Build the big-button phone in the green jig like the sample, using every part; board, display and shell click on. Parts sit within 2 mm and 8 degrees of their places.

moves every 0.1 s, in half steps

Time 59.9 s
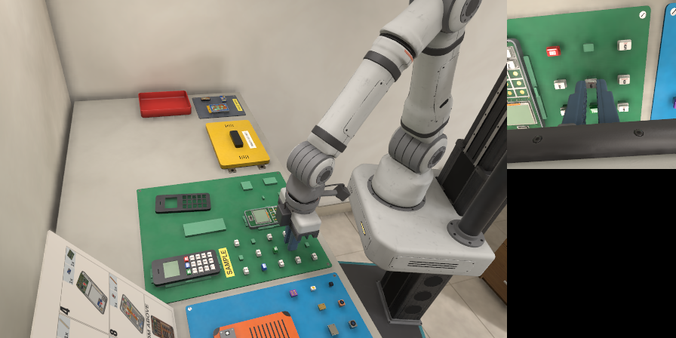C538 R535659380499600500530500404011e587532418

R498486538500500500508
R497494564
R496498582
R496498592
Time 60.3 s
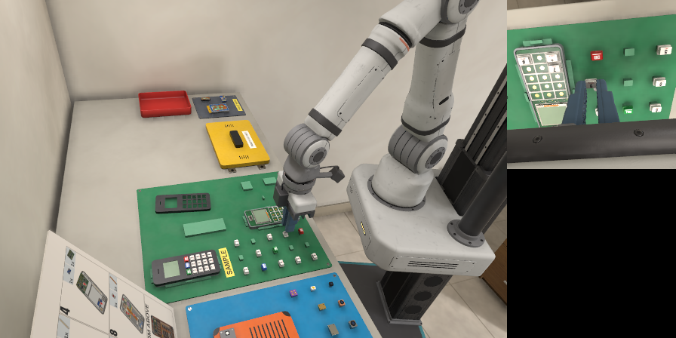C538 R534658395499600500530500404011e590530424

R496498596
R498500584
R499500562
R498504536
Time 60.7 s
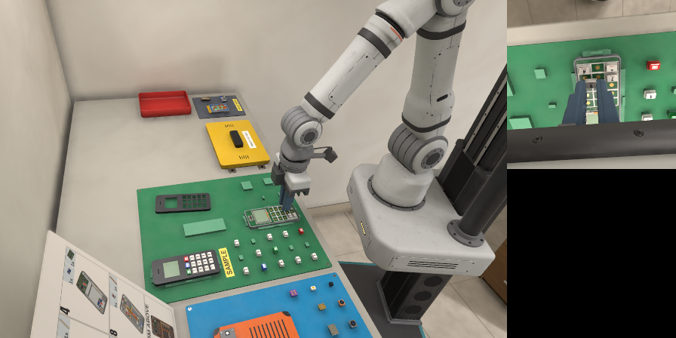C538 R534657410499600500530500404011e592528431

R499510514
R500514502
R500512498
R500506500
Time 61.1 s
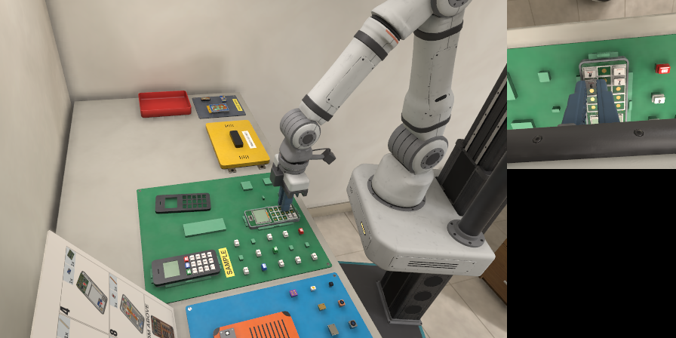C538 R533660411499600500530501404011e590529431

hold
hold
R500502500500500500510
R500502500500500500505
hold
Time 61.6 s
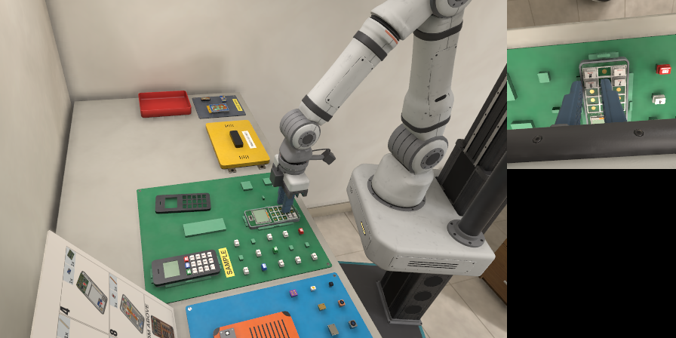C538 R533660411499600500530501404017e590529431

hold
hold
hold
R500494500
R500486498
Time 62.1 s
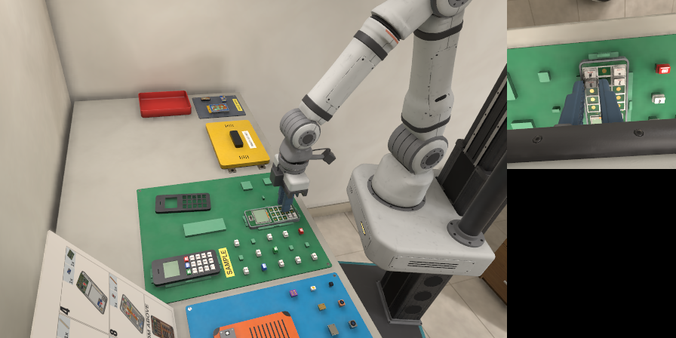C538 R533659411499600500530501404016e591529431

R499486482500500500504
R498494458
R495500434
R494502418
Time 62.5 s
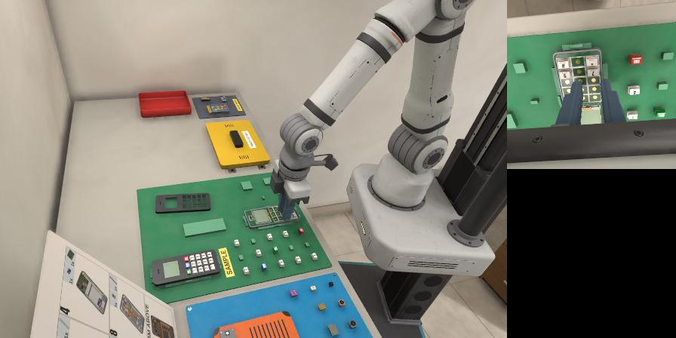C538 R533658401499600501530501404020e590529428

R496502422
R497502436
R498506458
R499512482
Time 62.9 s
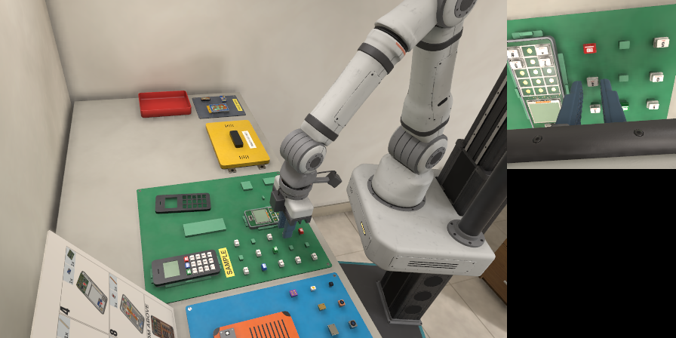C538 R533659389499600501530501404020e588531422

R498512496
hold
R500502500
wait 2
R500500500500500500496
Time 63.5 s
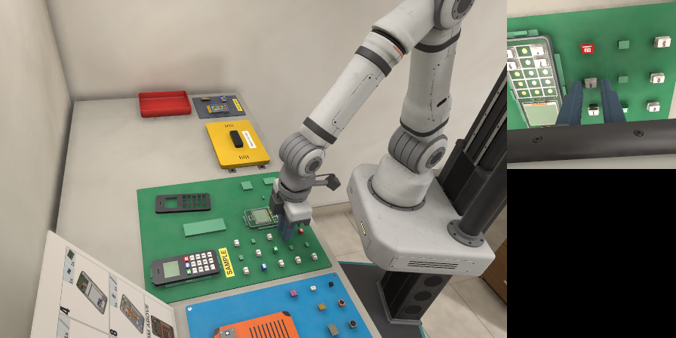C538 R532660389499600500530500404020e586532421

R500500500500500500489
hold
hold
hold
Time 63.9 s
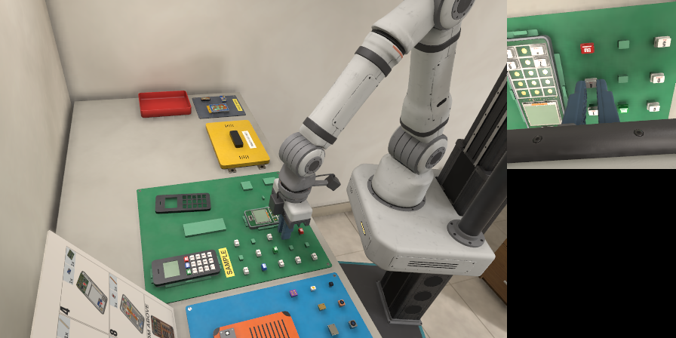C538 R532661389499600500530500404011e586532421

R500498500
R500490500
R500482504500500500496
R501484518500500500508
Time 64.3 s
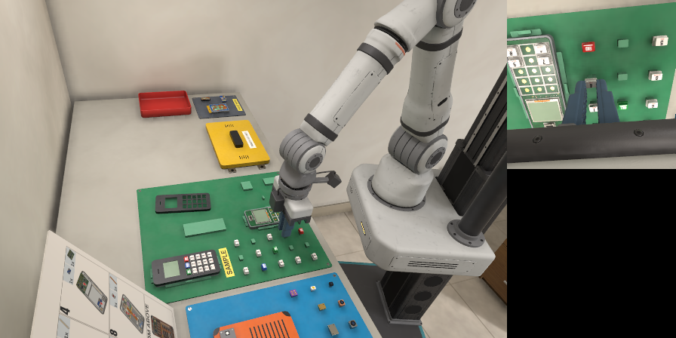C538 R532658390499600500530500404011e587531422

R502490534
R502496546
R502498550
R504500544
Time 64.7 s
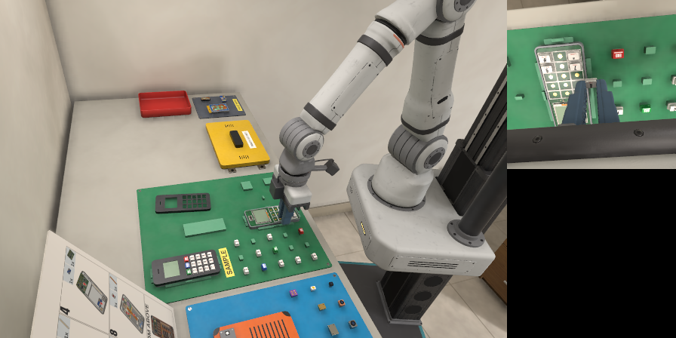C538 R533657399499600500530500404011e590530426

R501500532
R501506518
R500512506
R500514500
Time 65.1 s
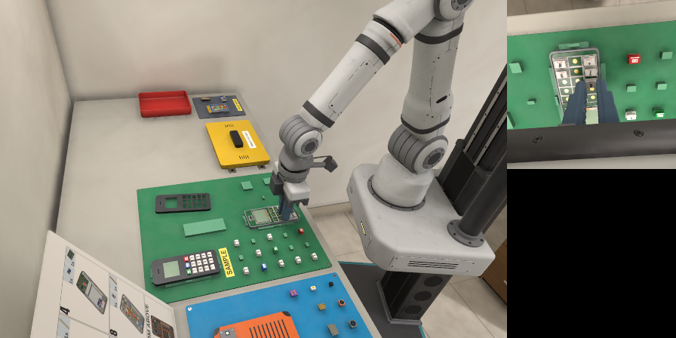C538 R533659402499600500530501404011e590530428

R500510500
hold
hold
hold
R500500500500500502510
